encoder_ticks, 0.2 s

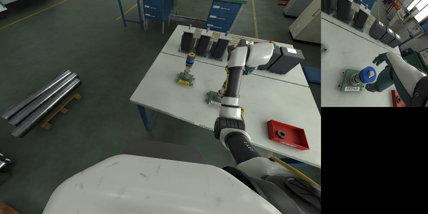R joints 38 13 90 -8 -96 27, 572 -371 246, 0 0 -100, 82 -58 0, 70, tips 15 4 124, 24 89 125, 6 89 125, -10 40 66, -21 39 59. Torso joints 457. Base. Camera 59 3 693, 50 6 -86, 11 -99 0
2479,2194,3072,1962,959,2357,70,15,4,124,24,89,125,6,89,125,-10,40,66,-21,39,59,457,0,0,2048

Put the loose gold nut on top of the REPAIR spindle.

2500,2230,3099,1996,911,2347,60,15,9,124,24,84,125,6,84,125,-10,41,65,-21,39,60,457,0,0,2048
